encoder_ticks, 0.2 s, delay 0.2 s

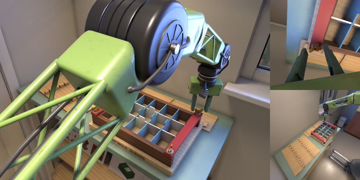R joints 11 59 58 0 63 149, 1085 -191 112, 0 0 -100, -35 94 0, 42. Torso joints 681. Base. Camera 378 -250 632, 75 37 -55, 45 -89 3
2168,2714,2713,2046,2766,3743,42,681,0,0,2048

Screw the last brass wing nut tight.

2164,2729,2680,2049,2786,3745,42,680,0,0,2048
